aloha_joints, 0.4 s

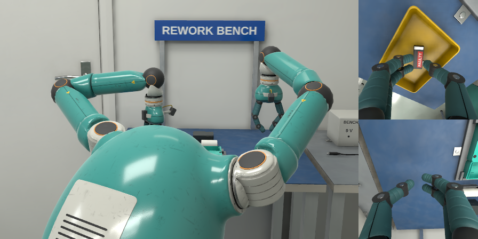R joints 149 41 -82 61 110 -104 -69, 603 -33 913, 1 1 -100, -55 84 0, 14, tips 0 -16 145, 12 15 147, -12 15 147. L joints 144 103 -78 134 -61 97 -51, 375 269 844, 1 0 -100, -43 -90 0, 18, tips 0 18 146, 12 -17 146, -12 -17 146. Torso joints 220. Base. Camera -773 -641 1309, 79 56 -24, 58 -82 0
[2.515, 1.791, -1.365, 2.337, -1.069, 1.696, -0.887, 0.14, 0.000, 0.018, 0.146, 0.012, -0.017, 0.146, -0.012, -0.017, 0.146, 2.605, 0.711, -1.432, 1.059, 1.918, -1.807, -1.199, 0.11, 0.000, -0.016, 0.145, 0.012, 0.015, 0.147, -0.012, 0.015, 0.147, 0.220, 0.000, 0.000, 0.000]

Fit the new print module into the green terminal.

[2.476, 1.767, -1.342, 2.106, -1.118, 1.784, -1.191, 0.15, 0.000, 0.019, 0.146, 0.012, -0.018, 0.146, -0.012, -0.018, 0.146, 2.605, 0.711, -1.432, 1.058, 1.919, -1.807, -1.199, 0.12, 0.000, -0.017, 0.145, 0.012, 0.015, 0.147, -0.012, 0.015, 0.147, 0.220, 0.000, 0.000, 0.000]
